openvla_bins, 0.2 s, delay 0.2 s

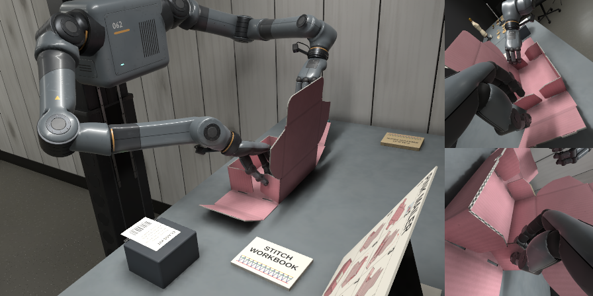R 120 84 1122, 46 88 10, 74 -45 51, 0, tips 17 39 122, 24 53 124, 6 54 124, -13 55 121. L 262 -145 1308, 4 93 36, 48 -33 81, 31, tips 17 -23 123, 26 -70 125, 6 -71 124, -15 -71 121. Base. Camera 627, -8 -90 -43

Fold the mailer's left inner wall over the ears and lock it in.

128 128 128 128 128 128 0 128 128 128 128 128 128 128 128 128 128 128 128 128 128 128 128 128 128 150 128 147 127 130 111 127 128 144 102 130 150 105 128 128 128
